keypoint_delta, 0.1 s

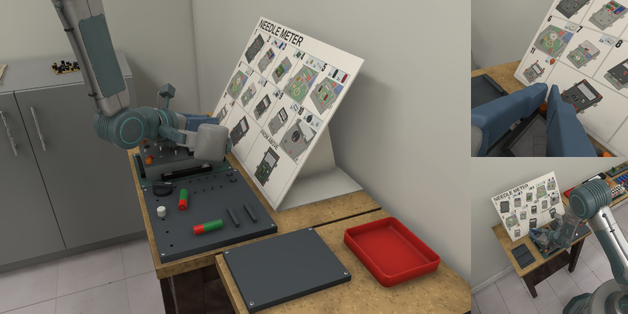R -67 387 823, 64 33 70, 74 -1 -67, 5. Base. Camera 431, -1 50 86, 100 3 0

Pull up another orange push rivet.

R499492499503499497495499504 B500500500
